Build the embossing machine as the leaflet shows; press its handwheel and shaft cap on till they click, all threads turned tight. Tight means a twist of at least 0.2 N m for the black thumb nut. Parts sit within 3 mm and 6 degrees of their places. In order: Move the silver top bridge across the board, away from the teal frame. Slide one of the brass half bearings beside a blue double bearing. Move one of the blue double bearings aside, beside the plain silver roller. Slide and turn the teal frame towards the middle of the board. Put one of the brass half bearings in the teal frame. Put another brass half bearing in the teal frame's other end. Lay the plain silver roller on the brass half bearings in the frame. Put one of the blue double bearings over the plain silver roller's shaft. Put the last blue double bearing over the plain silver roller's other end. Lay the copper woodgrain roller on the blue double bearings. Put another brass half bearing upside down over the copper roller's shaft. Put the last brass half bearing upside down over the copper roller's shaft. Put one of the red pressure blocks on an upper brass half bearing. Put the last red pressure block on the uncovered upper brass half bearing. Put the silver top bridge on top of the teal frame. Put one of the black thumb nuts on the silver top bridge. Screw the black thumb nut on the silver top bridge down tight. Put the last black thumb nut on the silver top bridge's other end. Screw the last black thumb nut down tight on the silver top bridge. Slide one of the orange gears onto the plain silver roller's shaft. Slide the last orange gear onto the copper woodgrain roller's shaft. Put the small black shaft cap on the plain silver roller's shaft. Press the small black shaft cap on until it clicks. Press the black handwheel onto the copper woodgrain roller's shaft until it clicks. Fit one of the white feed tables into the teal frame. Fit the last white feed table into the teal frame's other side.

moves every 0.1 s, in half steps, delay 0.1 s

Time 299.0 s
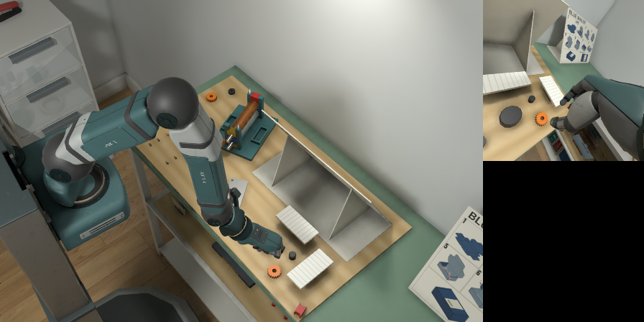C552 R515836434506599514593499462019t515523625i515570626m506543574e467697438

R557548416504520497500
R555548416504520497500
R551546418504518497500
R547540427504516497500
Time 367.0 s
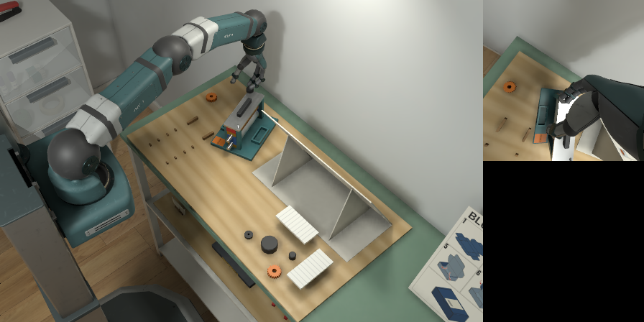C552 R498824584450580467567560544060t515509625i521585626m504584626e455738518

R512500490500382500500
R513500492500382500500
R513500494500380500500
R514500498500382500500
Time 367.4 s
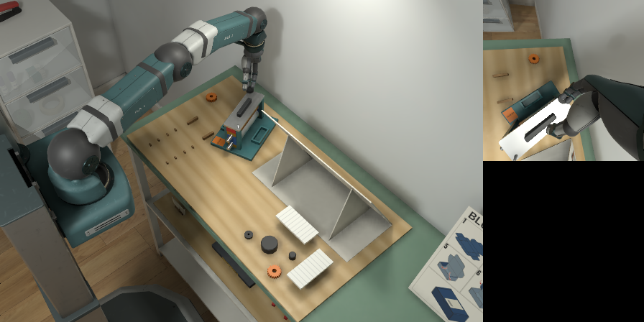C552 R502824581492580441511560579060t515509625i521585626m504584626e455744519

R514500502500382500500
R515500506498382500500
R513500508498380500500
R510500511500382500500
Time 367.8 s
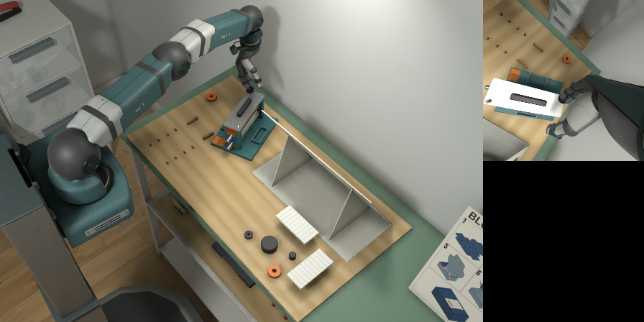C552 R507824582540580455447560560060t515509625i521585626m504584626e454744520

R508498513500382500500
R504500513500382500500
R503500516500382500500
R498500514500384500500
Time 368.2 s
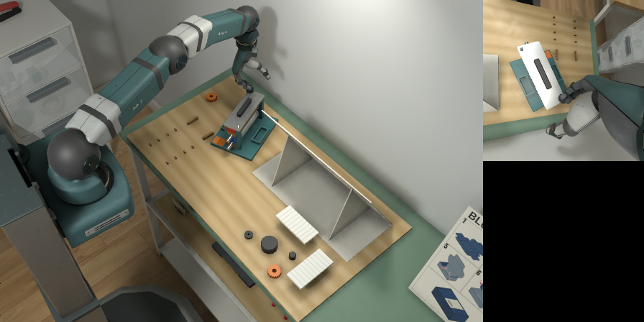C552 R510824586560580501420560499060t515509625i521585626m504584626e452738520

R496500513500390500500
R495500509500426500500
R499504504500468500500
R500510502
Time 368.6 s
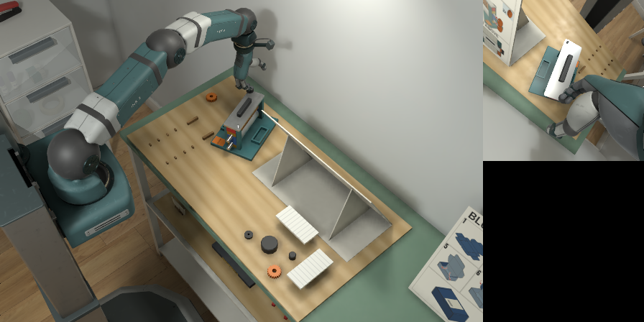C552 R508824590545580541441560446060t515509625i521585626m504584626e452733520

R500516500
hold
hold
R502510502i500503500m500502500
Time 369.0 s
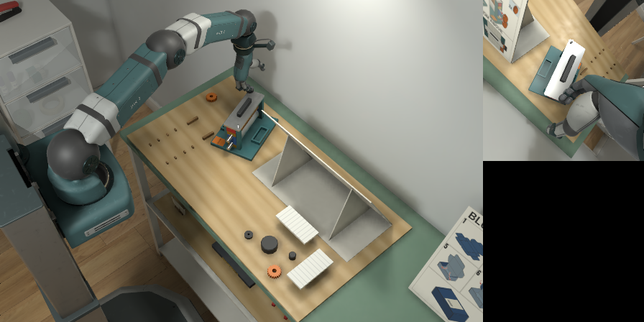C552 R508825590543580542443560444058t515509625i521582625m504583625e452734520

Ri500504500
R502510500500506500500m500503500
R503508495500544500500i500505500
R507508491500586500500i500506500m500504500
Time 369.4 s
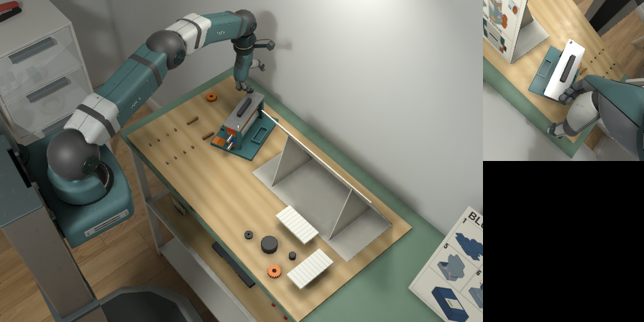C552 R508826590544580541442560445057t515509625i521581625m504582625e452734520

R504508487500610500500i500507500
R502508486502618500500i500508500m499504501
R497508484502620500500m499504501
R496508487500620500500i500508500m499504501
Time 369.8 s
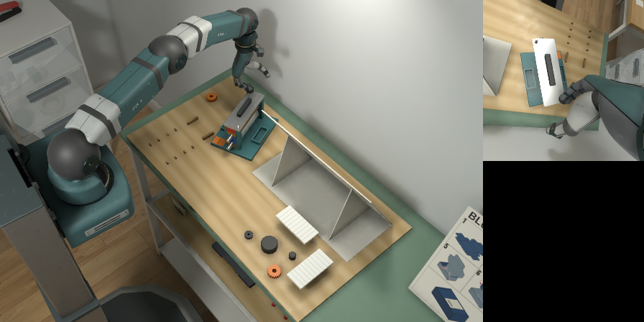C552 R509826586560580503420560496058t515509625i521581625m504583625e452739521

R492510487500620500500i500509500
R490510489500620500500i500509500m500504501
R488510492500622500500i500510500m500505501
R487510494500620500500
